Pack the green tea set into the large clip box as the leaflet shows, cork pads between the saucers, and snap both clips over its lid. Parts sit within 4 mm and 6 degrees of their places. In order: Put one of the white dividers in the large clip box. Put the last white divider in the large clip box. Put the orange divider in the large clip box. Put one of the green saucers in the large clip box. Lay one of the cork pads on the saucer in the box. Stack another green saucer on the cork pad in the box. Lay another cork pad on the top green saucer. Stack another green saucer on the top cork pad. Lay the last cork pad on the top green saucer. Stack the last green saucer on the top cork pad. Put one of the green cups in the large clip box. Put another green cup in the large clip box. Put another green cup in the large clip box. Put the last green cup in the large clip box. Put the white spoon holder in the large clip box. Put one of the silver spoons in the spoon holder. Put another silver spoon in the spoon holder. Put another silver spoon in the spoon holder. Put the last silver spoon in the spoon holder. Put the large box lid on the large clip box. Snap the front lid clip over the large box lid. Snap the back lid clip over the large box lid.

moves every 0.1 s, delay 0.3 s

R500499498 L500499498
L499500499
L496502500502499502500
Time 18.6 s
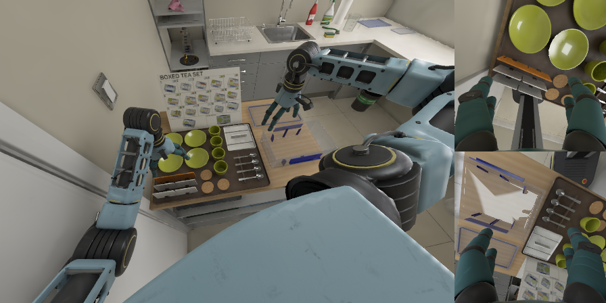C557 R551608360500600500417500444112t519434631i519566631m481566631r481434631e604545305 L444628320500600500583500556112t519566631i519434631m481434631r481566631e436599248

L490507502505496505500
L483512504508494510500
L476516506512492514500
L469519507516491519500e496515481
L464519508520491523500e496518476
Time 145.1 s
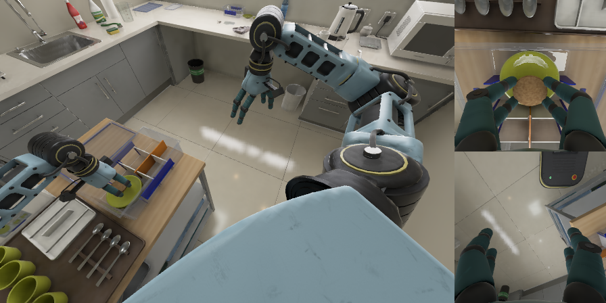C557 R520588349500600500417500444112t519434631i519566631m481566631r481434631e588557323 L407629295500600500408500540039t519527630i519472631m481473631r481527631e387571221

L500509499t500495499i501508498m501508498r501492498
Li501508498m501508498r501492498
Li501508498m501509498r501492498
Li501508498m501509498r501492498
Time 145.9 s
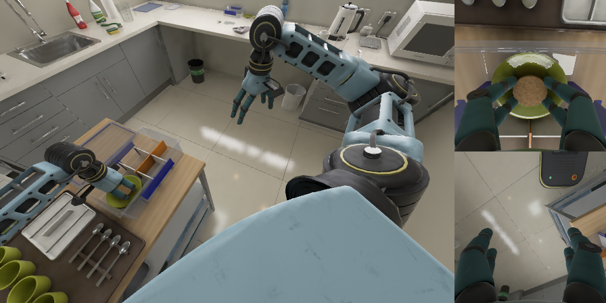C557 R521588349500600500417500444112t519434631i519566631m481566631r481434631e588557323 L407634295500600500408500540039t519527631i519472631m481473631r481527631e387573221

Lt500502500i500498500m500498500r500502500
L500497499t500503500i500497500m500496500r500503500
L500490499m500497500
L500480499i500498500
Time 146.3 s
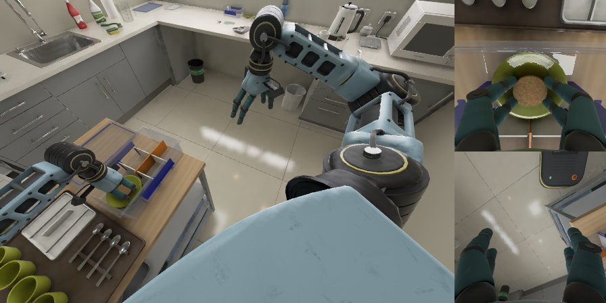C557 R520588349500600500417500444112t519434631i519566631m481566631r481434631e588557323 L407634295500600500408500540042t519529631i519471631m481472631r481528631e387573221

L500465499t500501500m500499500r500502500
L500453498m500499500
L498445495500499500500
L493443490500498499500
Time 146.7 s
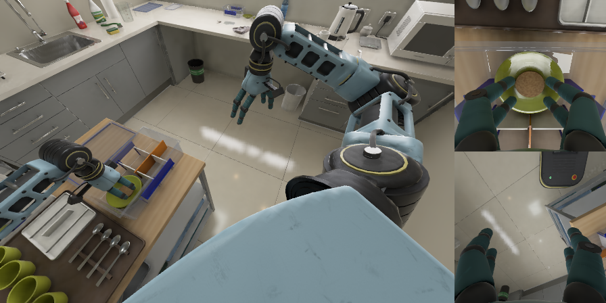C557 R521588349500600500417500444112t519434631i519566631m481566631r481434631e588557323 L407628295500600500408499540046t519531631i519469631m481469631r481531631e387571221

L480456476499495499500e490479479
L465474460499492499500
L453492446499490500500
L447503439499488500500
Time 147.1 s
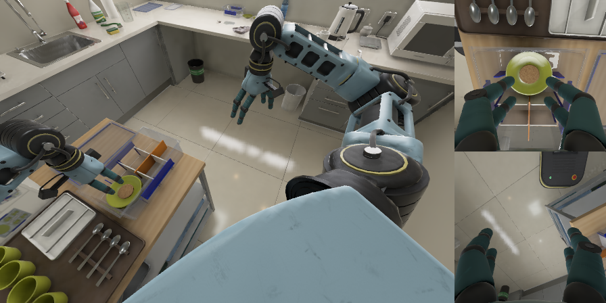C557 R520588349500600500417500444112t519434631i519566631m481566631r481434631e588557323 L404611292500600501408499538047t519531631i519468631m481469631r481531631e384564218

L445509437499488500500
L445511437499487500500
L445511437499488500500
L445511437499488500500
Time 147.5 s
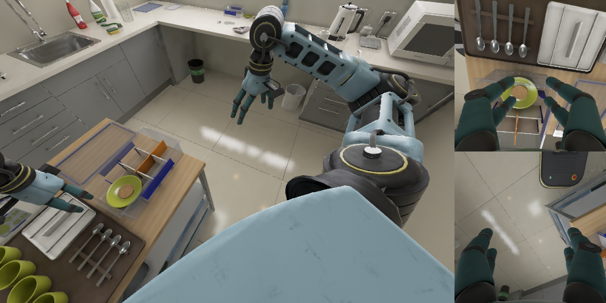C557 R521588349500600500417500444112t519434631i519566631m481566631r481434631e588557323 L388610274500600501403500526047t519531631i519468631m481469631r481532631e382560197

L445511437500488500500
L446511437500487501500
L446511437500487501500
L446511437499487501500
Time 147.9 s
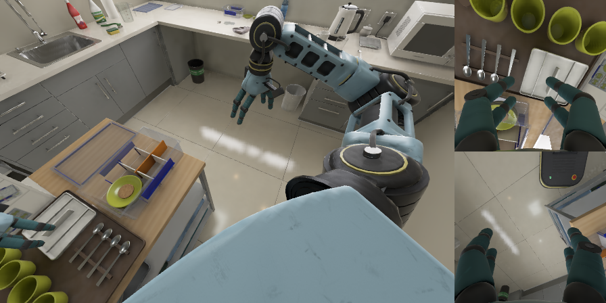C557 R520588349500600500417500444112t519434631i519566631m481566631r481434631e588557323 L369614252501600500401501512047t519531631i519468631m481469631r481532631e386556177

L446511438499488501500
L446511438499488501500
L446511438499488501500
L446511438500488501500
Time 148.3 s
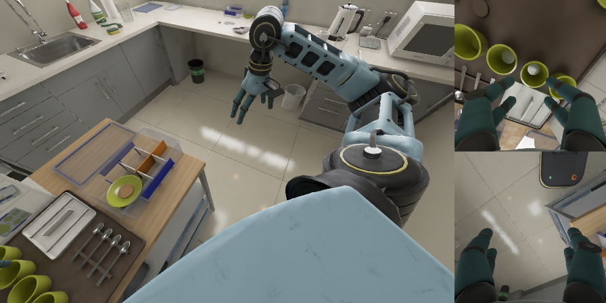C557 R520588350500600500417500444112t519434631i519566631m481566631r481434631e588558323 L351618231501600501400501497047t519531631i519468631m481469631r481532631e391551167

L446511438500487501500
L447511438500488501500
L450511442499488501500
L454510447499490501500
